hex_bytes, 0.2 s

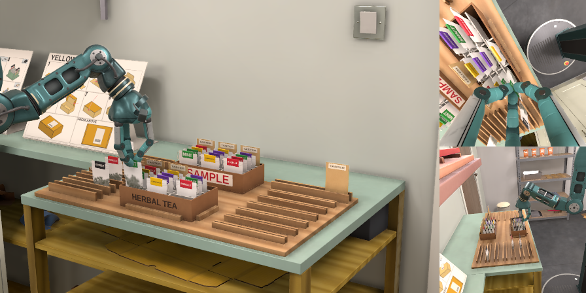R -209 484 1643, 3 100 -2, -100 3 7, 0, tips 0 -7 152, 9 5 153, -6 4 152. Base. Camera 614, 0 27 96, 100 1 0

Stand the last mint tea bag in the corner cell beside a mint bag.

7F87FF8F3800800800FFF800800800800800800800800800800800800
